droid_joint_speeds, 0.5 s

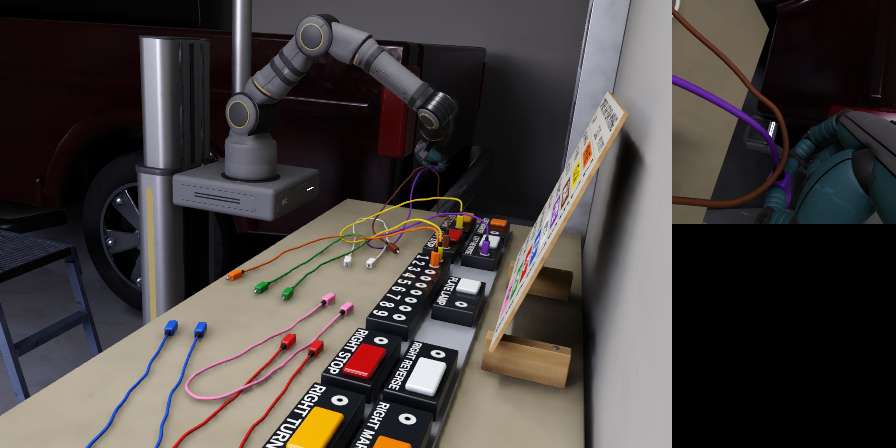R joints 9 36 9 87 -136 -75 3, 506 129 139, 41 48 -78, -79 61 -5, 4, tips 15 27 90, 16 50 91, 6 38 52. Torso joints 566. Base. Camera 775 -1322 432, -32 90 -29, 93 36 6

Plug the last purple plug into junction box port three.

[0.05, -0.10, -0.09, 0.07, 0.11, 0.04, 0.33, 1.00, 0.000, 0.000, 0.000, 0.000, 0.000, 0.000, 0.000, 0.000, 0.000, 0.000, 0.000, 0.000, 0.000]
